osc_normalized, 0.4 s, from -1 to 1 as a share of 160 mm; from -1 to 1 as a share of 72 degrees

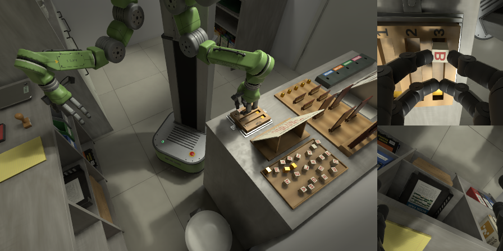R 503 -252 119, 0 0 -100, 0 100 0, 126, tips 18 -74 147, 18 74 147, -18 74 147, -18 -74 147. L 122 391 69, -8 -6 -99, -55 -83 9, 14, tips 18 14 147, 18 -15 146, -18 -8 144, -18 6 144. Base. Camera 750 458 736, -52 -30 -80, -45 89 -4

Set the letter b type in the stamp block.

[0.000, 0.000, 0.000, 0.000, 0.000, 0.000, -1.00, 0.000, 0.000, 0.000, 0.000, 0.000, 0.000, 0.000, 0.000, 0.000, 0.000, 0.000, 0.000, 0.000, 0.003, -0.037, 0.021, -0.019, 0.000, 1.00, 0.000, 0.026, 0.008, 0.000, -0.032, 0.013, 0.000, -0.033, 0.011, 0.000, 0.028, 0.009, 0.000, 0.000, 0.000]
